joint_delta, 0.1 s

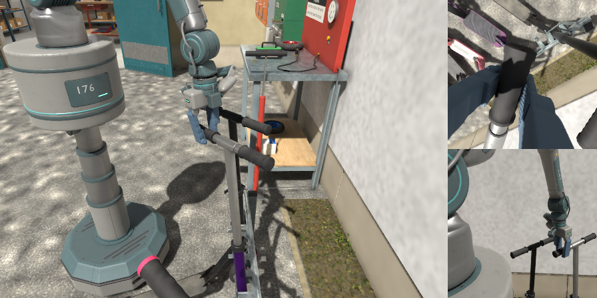R joints -14 55 99 -1 19 23, 603 144 937, 11 3 -99, 14 99 4, 27. Torso joints 382. Camera 1120 -342 1334, -59 61 -53, 72 70 0

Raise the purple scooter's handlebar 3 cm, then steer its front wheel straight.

R485502480493520621474
